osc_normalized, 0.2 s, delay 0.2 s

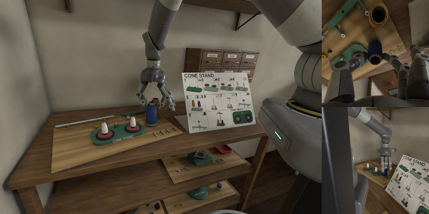R 561 -193 904, 0 0 -100, -99 -16 0, 38, tips 0 -32 176, 30 100 174, 0 29 178, -30 101 174. Base. Camera 347 447 1170, 24 -89 -38, -96 -28 5

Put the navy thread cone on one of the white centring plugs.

[0.122, 0.158, 0.186, 0.000, 0.000, 0.000, 0.70, 0.000, 0.000, 0.000, 0.000, -0.007, 0.000, 0.000, 0.000, 0.000, 0.000, -0.016, 0.005, 0.000, 0.000, 0.000]
